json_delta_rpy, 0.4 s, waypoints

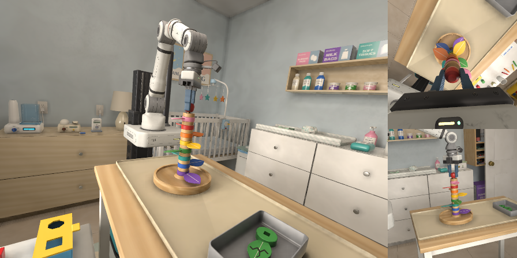R 559 -84 295, 0 0 -100, 62 -79 0, 35. Base. Camera 1093 -462 320, -78 60 -16, 59 80 10

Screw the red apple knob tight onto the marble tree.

{"arm": {"position": {"x": 0.0, "y": 0.2, "z": -0.1}, "rotation": {"roll": -0.1, "pitch": 0.0, "yaw": -29.8}, "grip": 0.43}, "base": {"forward": 0.1, "left": 0.0, "turn_left": 0.0}}
